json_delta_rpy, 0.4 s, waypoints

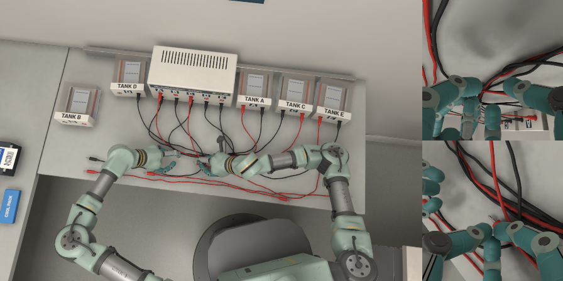R 476 105 37, 33 61 -72, -35 -63 -69, 3, tips 0 -9 146, 8 5 147, -8 4 147. L 517 206 51, 2 -64 -77, 85 41 -32, 26, tips 0 21 146, 18 -11 146, -18 -10 147. Base. Camera 250 121 1242, 24 -5 -97, -22 -97 0

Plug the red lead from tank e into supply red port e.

{"right": {"position": {"x": 0.0, "y": 0.0, "z": -10.0}, "grip": 0.00, "thumb": {"thumb_x": 0.0, "thumb_y": 6.2, "thumb_z": -1.4}, "index": {"index_x": -7.4, "index_y": -4.5, "index_z": -3.1}, "middle": {"middle_x": 7.3, "middle_y": -4.3, "middle_z": -3.1}}, "left": {"position": {"x": -1.0, "y": -0.2, "z": 0.4}, "thumb": {"thumb_x": 0.0, "thumb_y": -0.4, "thumb_z": 0.1}, "index": {"index_x": 0.0, "index_y": -0.1, "index_z": 0.0}, "middle": {"middle_x": 0.2, "middle_y": 0.2, "middle_z": -0.1}}, "base": {"forward": -0.1, "left": -0.7, "turn_left": 0.0}}
